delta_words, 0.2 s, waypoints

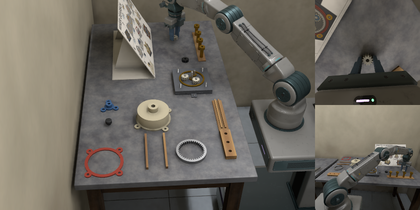R 83 1146 1845, 0 100 0, 65 0 76, 32. Base. Camera 1161, 0 66 75, 100 0 0

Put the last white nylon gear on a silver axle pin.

R right 0 close 10 B500500500
